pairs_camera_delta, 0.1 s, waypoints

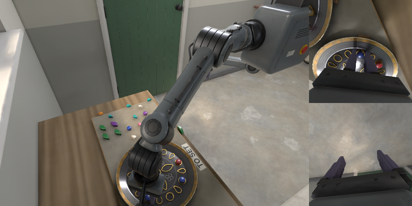R 424 -219 1574, 1 77 64, -88 30 -36, 94. L -21 301 573, 0 77 64, -95 -19 24, 25. Base. Camera 1410, -1 -77 -64

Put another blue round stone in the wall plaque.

R: position x=+0 y=-1 z=+0 | L: position x=+1 y=+0 z=+0 rotation rx=-0.1 ry=+0.0 rz=+0.0 grip=+6 | base forward=+0 left=+0 turn_left=+0.0
